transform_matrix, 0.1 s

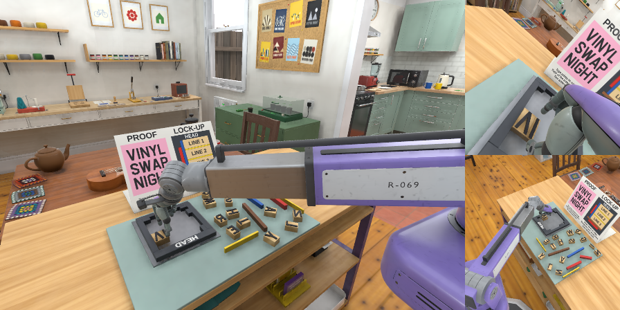R 582 525 61, -7 -1 -100, 98 16 -7, 28, tips 15 15 122, 15 80 123, 7 35 78, -8 29 72, -18 31 64. Base. Camera -48 597 550, 83 -40 -38, -43 -90 1
matrix: -0.165 0.984 -0.074 0.582 0.986 0.164 -0.009 0.525 0.004 -0.074 -0.997 0.061; gripper: 0.028; thumb: 0.015 0.015 0.122; index: 0.015 0.080 0.123; middle: 0.007 0.035 0.078; ring: -0.008 0.029 0.072; little: -0.018 0.031 0.064
base: 0.000 0.000 0.000

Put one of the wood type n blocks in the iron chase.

matrix: -0.164 0.984 -0.074 0.582 0.986 0.164 -0.009 0.525 0.003 -0.075 -0.997 0.074; gripper: 0.029; thumb: 0.015 0.014 0.122; middle: 0.007 0.035 0.085; ring: -0.008 0.030 0.074; little: -0.018 0.031 0.067
